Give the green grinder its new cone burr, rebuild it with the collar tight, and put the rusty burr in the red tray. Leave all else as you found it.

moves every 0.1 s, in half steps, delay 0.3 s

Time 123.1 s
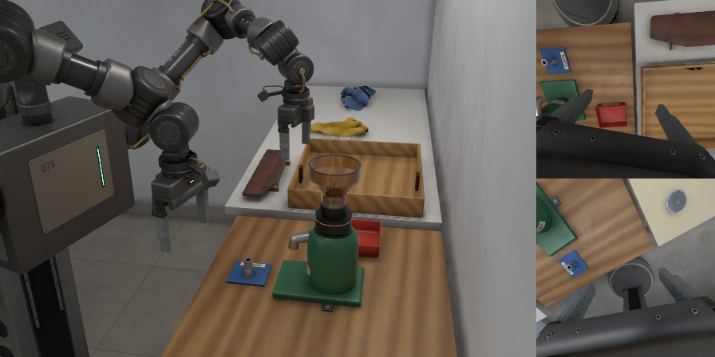C526 R457641481500600500452500412110e397544464 L515642587500600500548500588110e471561631

hold
R500496500 L500496500
R500484500e500484500 L500484500e500484500
R500468500e500468500 L500468500e500468500
R498456501e500458500 L499456498e500458500
R497448499e496454500 L497446499e496452497
R499448498e496454500 L498448501e496452497
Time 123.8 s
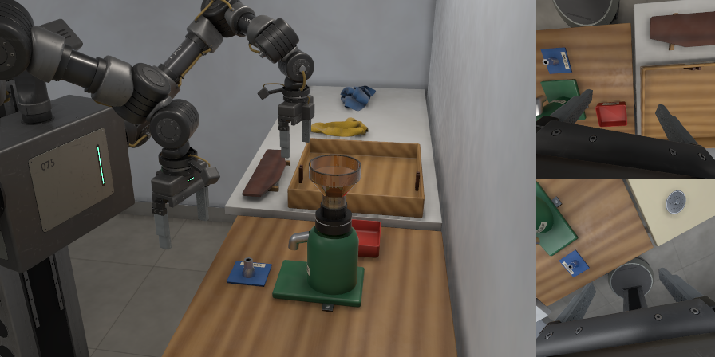C526 R458639481500600500452500412110e396543464 L515639587500600500548500588110e470560631

R499454498e498456501 L500454500e500456500
R500458500e500458500 L500458500e500458500
R500460500e500458500 L502460499e500458500
R500460500e500460500 L500460500e500460500
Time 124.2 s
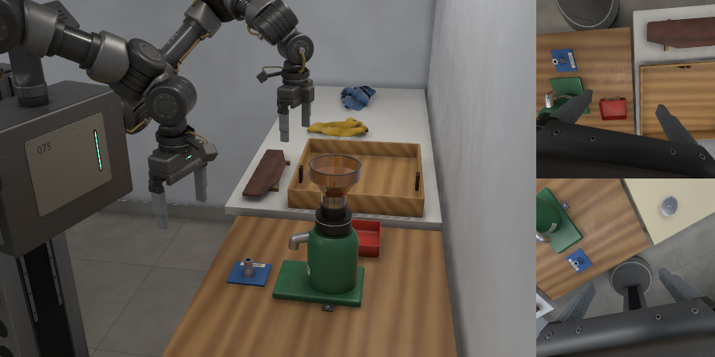C526 R457628481500600500452500412110e396533464 L515629587500600500548500588110e470550631

R500460500e500460500 L500460500e500460500
R500462500e502460499 L500460500e501462502
R500464500e504460498 L500464500e503462501
R500472500e506464499 L500472500e506466503
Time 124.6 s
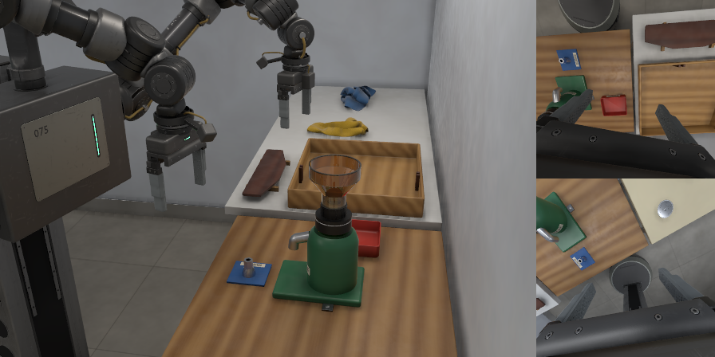C526 R458619481500600500452500412110e396524464 L515620587500600500548500588110e470541631

Re504478500 Le504480503
hold
R500500500
hold
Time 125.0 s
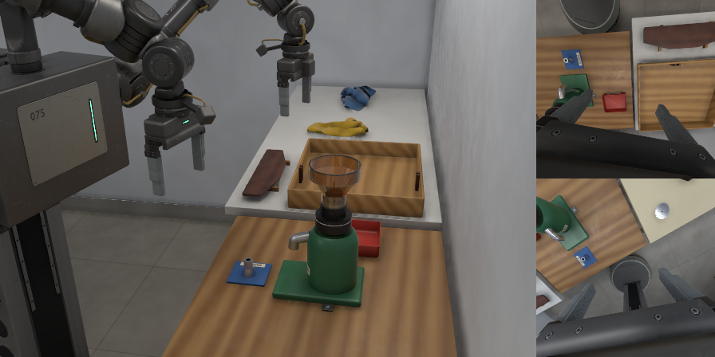C526 R458612481500600500452500412110e396516464 L515613587500600500548500588110e470533631

hold
hold
B500500504
B500500514
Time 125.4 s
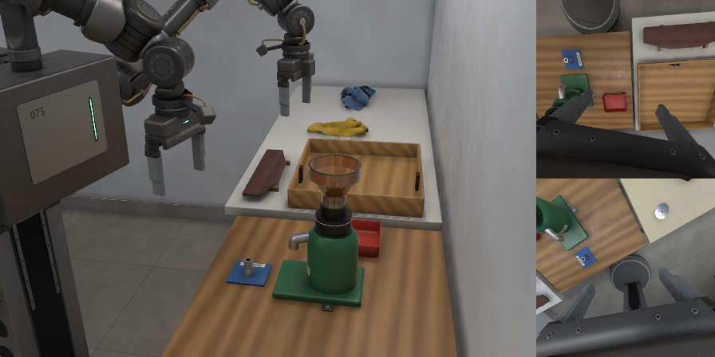C526 R458613481500600500452500412110e397515464 L515613587500600500548500588110e471533631

B500500526
L497500504 B500500537
R500498504 L498500505 B500500547
B500500557
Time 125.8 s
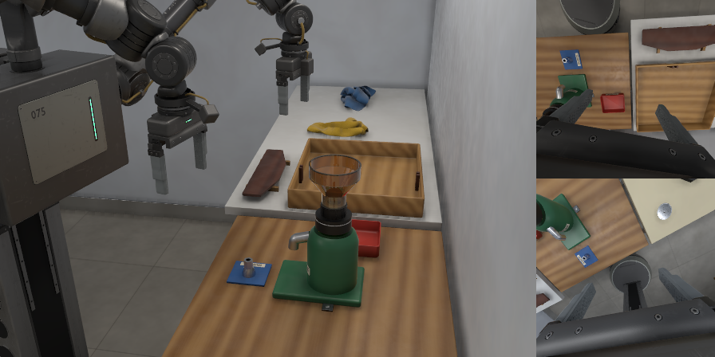C526 R459613483500600500454500411110e398515464 L514613591500600500546500589110e469533633

R499500503 L499498503 B500500565
B500500569
B500500574
B500500577
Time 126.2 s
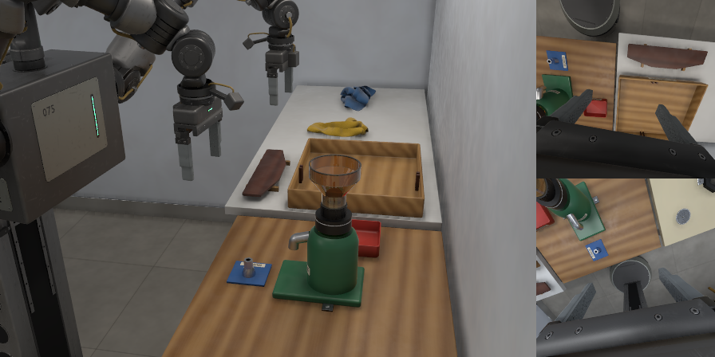C526 R467613499500600500468500405110e409515470 L505613614500600500532500595110e456533647

B500500578
R500498500 B500500578
B500500575
B500500570
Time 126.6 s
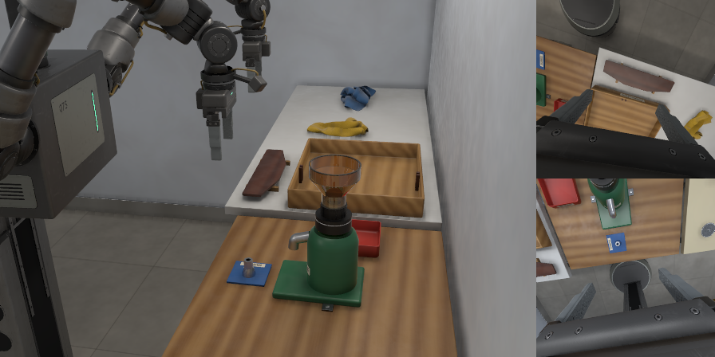C526 R475613524500600500490500400110e424515482 L485613644500600500510500600110e431533665

B500500564
B500500558
B500500548
B500500538
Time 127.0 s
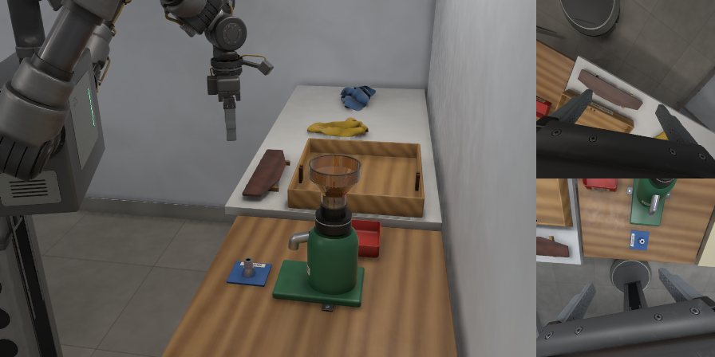C526 R477612550500600500512500401110e436515498 L460613669500600500488500599110e402533678

R501500497 L503500496 B500500528
R500500496 B500500516
R502500495 L504498495 B502500506
L503498496 B512500500
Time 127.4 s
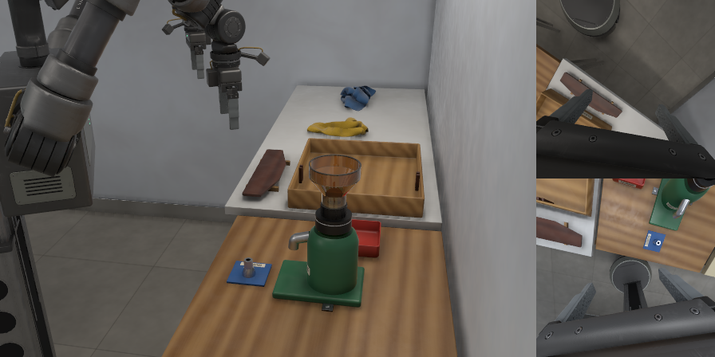C526 R475612566500600500526500403110e443515510 L442613682500600500474500597110e381533682

B526500499
B536500500
B534500500
B522500500
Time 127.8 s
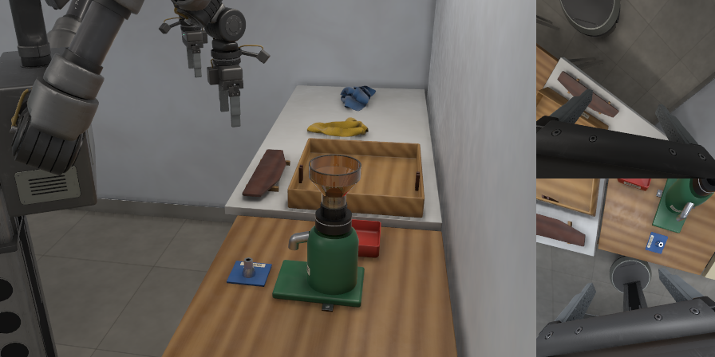C526 R476612568501600500528500404110e446515512 L442612683501600500472500596110e379532683

hold
hold
hold
hold
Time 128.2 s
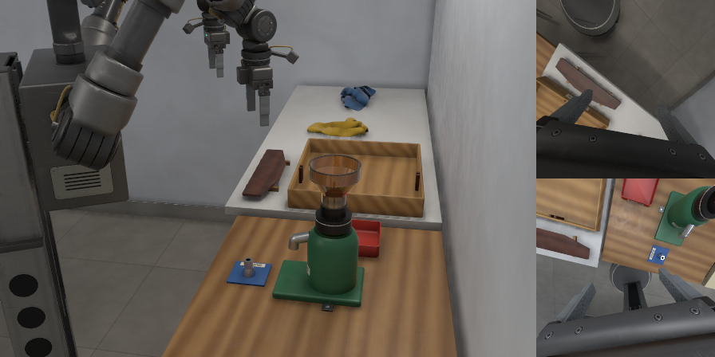C526 R492614572499600500528500404110e458515516 L458614688499600500472500596110e392533687

hold
hold
hold
hold
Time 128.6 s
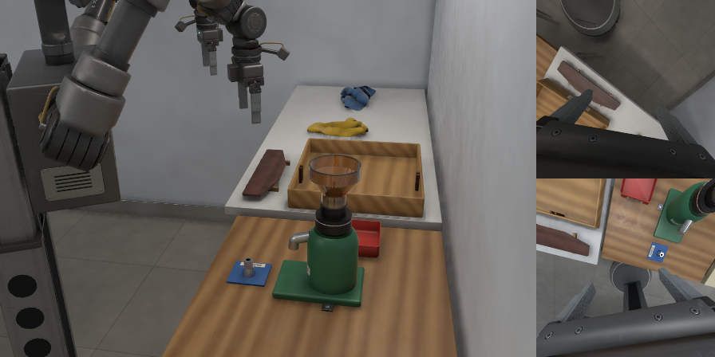C526 R487612571501600500528500404110e458515516 L453612686501600500472500596110e392532686

hold
hold
R504506491500524500489e522508481 L504506491488518482469
R506508478500554500500e537514464 L506512478472536461500
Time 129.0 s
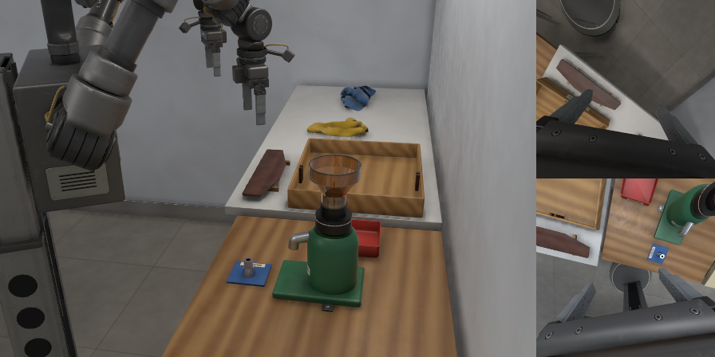C526 R489612571500600500528500404110e458515516 L454613687500600500472500596110e392532687

R501510463500584500500e549520448 L507512458462550439500
R495510453500602500500 L512510439460558422500
R497514445500612500500 L525512420462558409500
R503516439498616501500 L534514408467554402500
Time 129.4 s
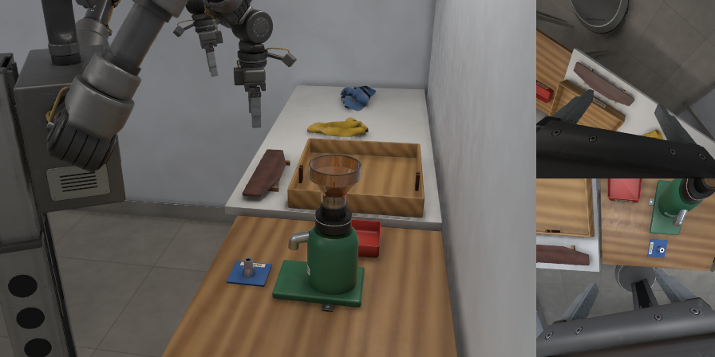C526 R490614568500600500501500400099e462517512 L455614683518597486491516598099e382539693

R507518437498616501500 L539520404476548397500
R505518438500614500500e520512444 L534522404486540394500e455728488
R502516440500614500500e513510445 L531518401498532392500e472694470
R501516438500616500500e512512443 L528514401507524391500e499674457
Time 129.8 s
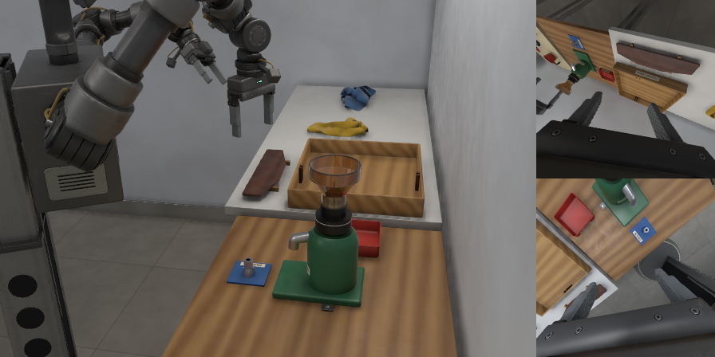C526 R489616556500600500427500431099e470520500 L460617666560561448547526584079e358581709

R502516437500614500500e512514443 L538512395515520406500e545656457
R504518436500614500500e511514444 L551516388522520422500e587638455
R505518438500614500500e507514446 L560518383529524436500
R503518439498616501500e515528440 L561522382535526442500
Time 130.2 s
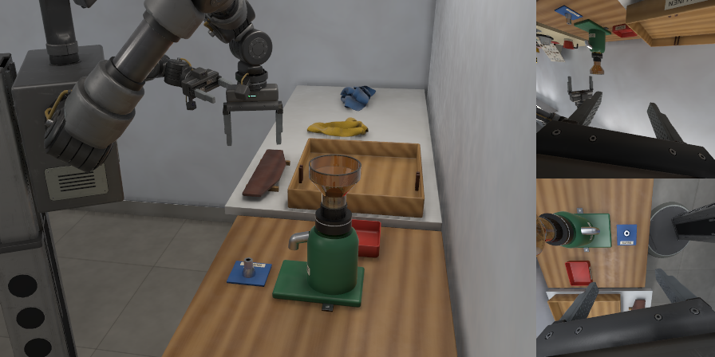C526 R490620543500600500400500509099e474523487 L467621646573508432568478570079e354623704

R501516438498616501500e517536436 L562524384541522441500
R501518438500616500500e511530437 L562524384543518436500
R503516439500616500500e501520443 L561524385545514432500
R501516438500616500500e503530439 L559526386544510430500
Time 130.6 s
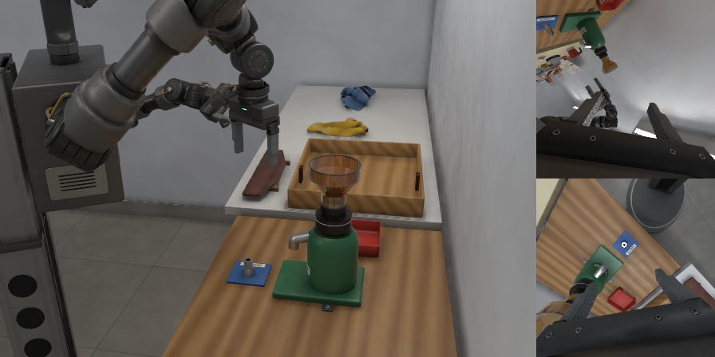C526 R490624530500600500441500580099e477527475 L480624621559492420557434549079e376647695

R502516440498614501500e506538435 L560526388542506431500
R502518440498614501500e499534439 L559526386543504433500
R503518439500616500500e490526444 L556528385547502431500
R501516438500616500500e484522445 L554530386549498428500
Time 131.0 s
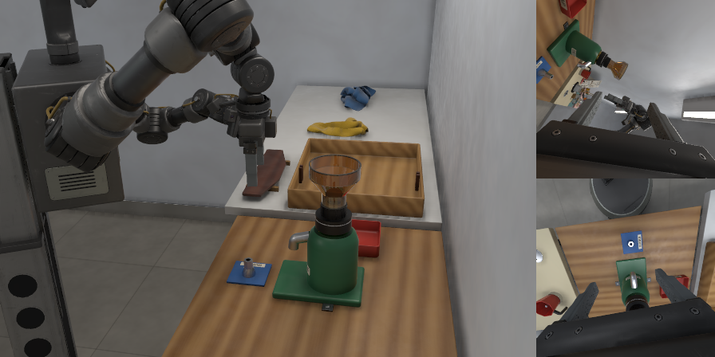C526 R491627517500600500521500598099e478533461 L493628597547491412518403519079e403655683

R501514438500616500500e482522446 L553530385551494418500
R502516440498614501500e483524448 L552530385553492410500
R502516442498614501500e482526450 L550530386556486406500
R502516444498614501500e480526451 L548528387557482403500
